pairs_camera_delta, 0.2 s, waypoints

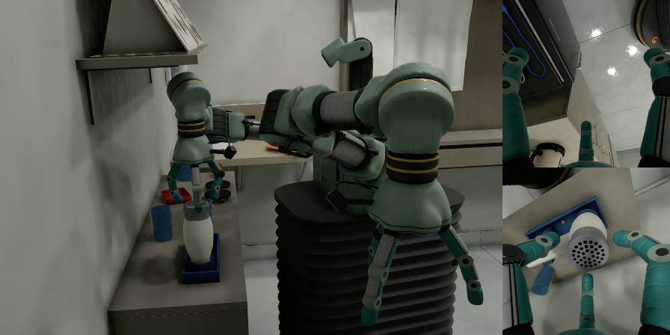R -122 72 1081, 5 96 28, -79 21 -58, 74, tips 0 -45 146, 40 22 146, -38 24 146. L 199 154 616, 4 96 27, -24 -26 94, 142, tips 0 82 147, 71 -41 147, -71 -41 147. Base. Camera 545, -4 -96 -27

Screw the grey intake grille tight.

R: position x=+40 y=-17 z=+16 rotation rx=-0.9 ry=-14.0 rz=-3.9 grip=+68 thumb thumb_x=+0 thumb_y=-38 thumb_z=+0 index index_x=+31 index_y=+19 index_z=+1 middle middle_x=-33 middle_y=+17 middle_z=+1 | L: position x=+0 y=+0 z=+0 rotation rx=-0.1 ry=+0.0 rz=+0.0 | base forward=+0 left=+0 turn_left=+0.0
